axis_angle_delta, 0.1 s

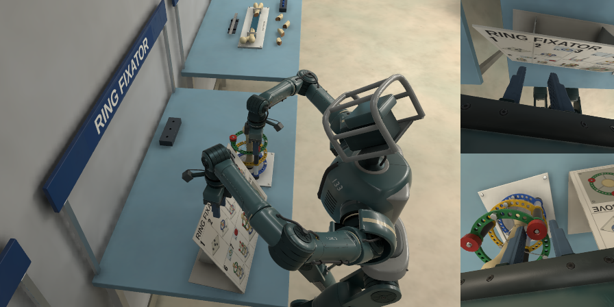R 403 -221 176, 0 -1 -100, -2 100 -1, 37. L 462 185 299, 0 0 -100, -16 -99 -1, 36. Base. Camera 270 914 1245, 15 -71 -69, -98 -18 -3

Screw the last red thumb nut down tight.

right position: 0.0 0.0 0.0; rotation: 0.00 0.00 1.00 29.5
left position: 0.0 0.0 0.0
base: 0.0 0.0 0.0
